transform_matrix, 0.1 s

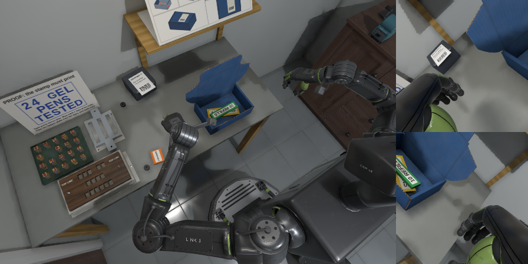R 410 -291 898, 0 0 -100, 97 25 0, 40, tips 15 19 125, 21 74 126, 4 74 126, -12 75 122, -28 77 110. L 495 229 878, 0 -1 -100, -99 12 0, 76, tips 15 -1 124, 21 -92 126, 4 -92 125, -13 -92 122, -28 -94 107. Base. Camera 179 386 1668, 31 -26 -91, -53 -85 6
right matrix: -0.249 0.969 -0.003 0.410 0.969 0.248 -0.004 -0.291 -0.003 -0.004 -1.000 0.898; gripper: 0.040; thumb: 0.015 0.019 0.125; index: 0.021 0.074 0.126; middle: 0.004 0.074 0.126; ring: -0.012 0.075 0.122; little: -0.028 0.077 0.110
left matrix: -0.115 -0.993 0.001 0.495 -0.993 0.115 -0.010 0.229 0.010 -0.002 -1.000 0.878; gripper: 0.076; thumb: 0.015 -0.001 0.124; index: 0.021 -0.092 0.126; middle: 0.004 -0.092 0.125; ring: -0.013 -0.092 0.122; little: -0.028 -0.094 0.107
base: 0.000 0.000 0.000

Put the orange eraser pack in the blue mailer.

right matrix: -0.249 0.969 -0.003 0.410 0.969 0.249 -0.006 -0.290 -0.005 -0.004 -1.000 0.898; thumb: 0.015 0.019 0.124
left matrix: -0.132 -0.991 0.000 0.490 -0.991 0.132 -0.010 0.285 0.010 -0.001 -1.000 0.871; index: 0.021 -0.093 0.126; ring: -0.013 -0.093 0.122; little: -0.028 -0.095 0.107
